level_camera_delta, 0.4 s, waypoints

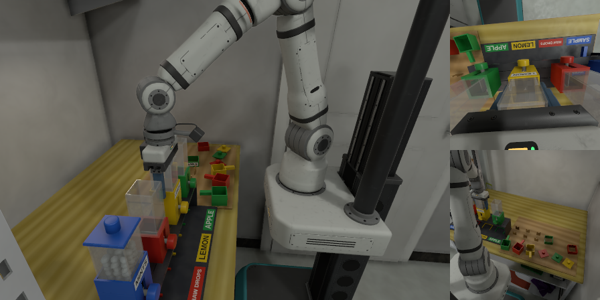R -141 334 484, 0 100 0, -7 0 -100, 58. Base. Camera 549, 1 43 90, 100 -2 0

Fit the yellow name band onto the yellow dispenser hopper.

R500502500500500500515
